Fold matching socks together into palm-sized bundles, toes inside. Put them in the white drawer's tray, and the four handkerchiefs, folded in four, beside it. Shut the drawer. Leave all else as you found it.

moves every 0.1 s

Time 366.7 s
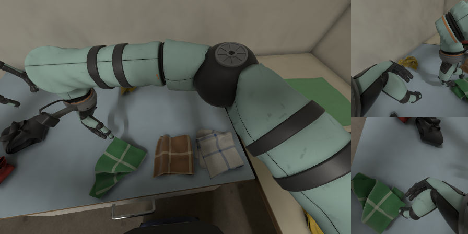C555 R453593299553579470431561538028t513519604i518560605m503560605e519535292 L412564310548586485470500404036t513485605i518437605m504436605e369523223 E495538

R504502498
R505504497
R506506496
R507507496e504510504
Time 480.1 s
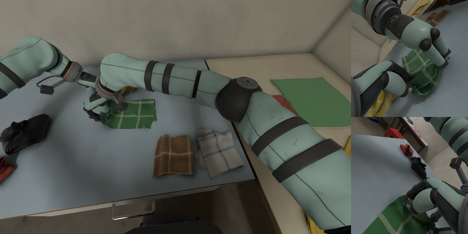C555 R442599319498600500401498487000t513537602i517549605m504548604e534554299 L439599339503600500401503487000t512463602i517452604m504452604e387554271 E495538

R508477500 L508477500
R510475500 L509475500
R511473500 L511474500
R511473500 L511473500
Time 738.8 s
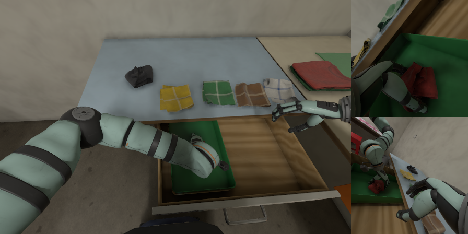C555 R581588306469595501422474557044t512511605i518567605m504568605e634553225 L522637306500600500497500400081t512509603i518413605m503412605e450569291 E495538

Lt500501500
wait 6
Lt500501500m501499500
L499498499
hold
Lm500499500
L499497499
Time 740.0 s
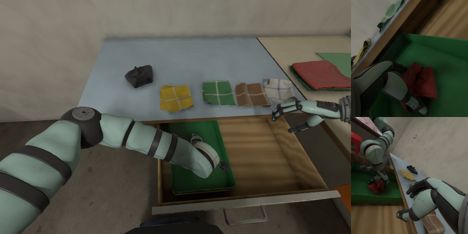C555 R581588306469595501422474557044t512511605i518567605m504568605e634553225 L522637306500600500497500400081t512511603i518411604m504411605e450569291 E495538

hold
L500496499
L500494499
L499491499
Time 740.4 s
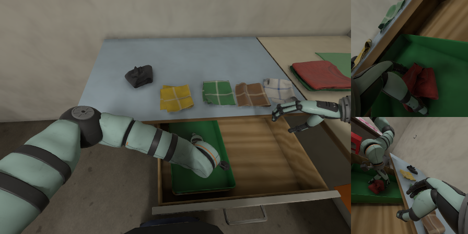C555 R581588306469595501422474557044t512511605i518567605m504568605e634553225 L522635306500600500497500400081t512510603i518411604m504410605e450568291 E495538

L499487499
L499484498
L499482499
L499480499e500486504
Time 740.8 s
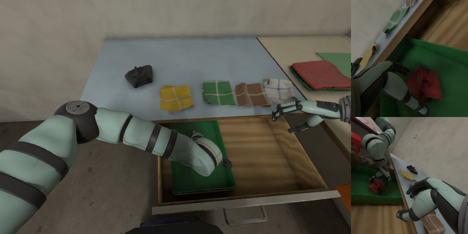C555 R581588306469595501422474557044t512511605i518567605m504568605e634553225 L522629306500600500496500400081t512510603i518411604m504410605e449565292 E495538

L498478499
L498474499
L497469499
L496467500
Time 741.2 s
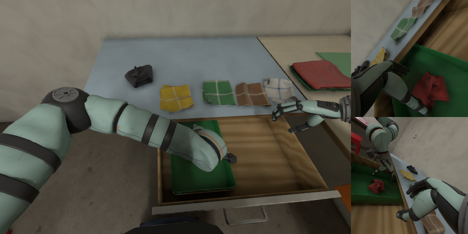C555 R581587306469595501422474557044t512511605i518567605m504568605e634553225 L521618305500600500496500400081t512510603i518411604m504410605e448556294 E495538

L497466500
L497471499
L497479499
L498486500
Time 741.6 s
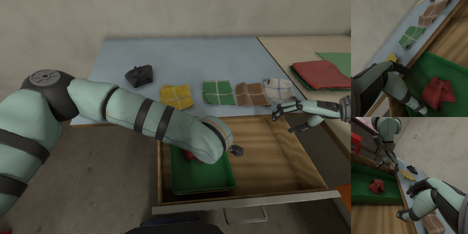C555 R581587306469595501422474557044t512511605i518567605m504568605e634553225 L520606306500600500497500400081t512510603i518411604m504410605e446548295 E495538

hold
hold
hold
L494492503500498500500
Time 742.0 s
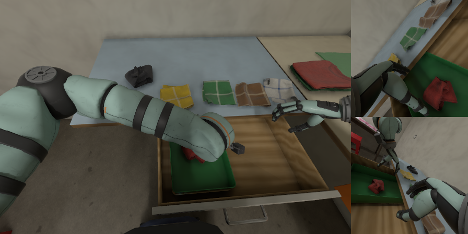C555 R581587306469595501422474557044t512511605i518567605m504568605e634553225 L520605306500600500497500400081t512510603i518411604m504410605e446547295 E495538

L487485508500496500500
L479479514500494500500
L473474519500494500500
L471474522500494501500
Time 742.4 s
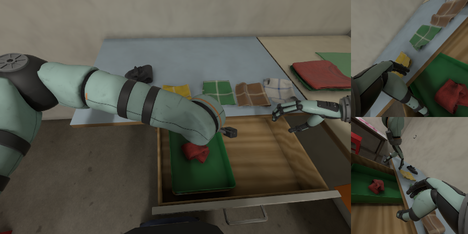C555 R581587306469595501422474557044t512511605i518567605m504568605e634553225 L512597312500600500504500400081t512510603i518411604m504410605e438541295 E495538

L471478524500493501500
L474484523501493500500
L475489523501493500500
L476491524501493500500
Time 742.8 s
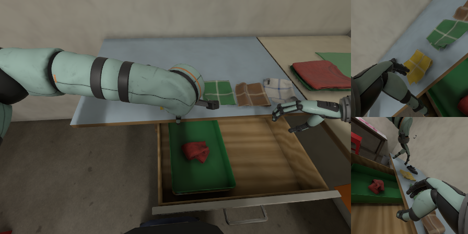C555 R581587306469595501422474557044t512511605i518567605m504568605e634553225 L500590323500600500515500401081t512510603i518411604m504410605e429537294 E495538

L476491525501493500500
L476492526500493501500
L476493526500493501500
L476494527501493500500
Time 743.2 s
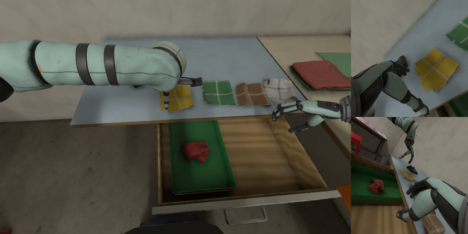C555 R581587306469595501422474557044t512511605i518567605m504568605e634553224 L490587335499600500525500403081t512510603i518411604m504410605e424536293 E495538

L476494528501493500500
L477495528501494500500
L477496529501494500500
L477496529501493500500
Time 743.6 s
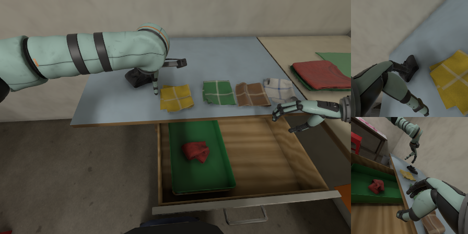C555 R581587306469595501422474557044t512511605i518567605m504568605e634553224 L480585349499600500535500406081t512510603i518411604m504410605e421538292 E495538

L478497528502493500500
L477500531502494500500
L476502534501494500500
L476504535501494501500
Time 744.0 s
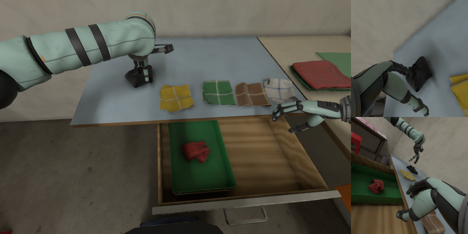C555 R581587306469595501422474557044t512511605i518567605m504568605e634553224 L470586363500600501544501410081t512510603i518411604m504410605e423540293 E495538

L477506534501494501500
L482506527501495500500
L488504518501496500500
L494501508
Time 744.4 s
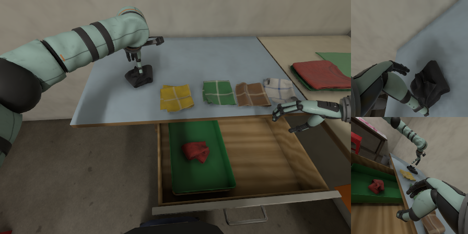C555 R581587306469595501422474557044t512511605i518567605m504568605e634553224 L462589376499600500551500414081t512510603i518411604m504410605e430543294 E495538

hold
hold
L499498498501500500500
hold
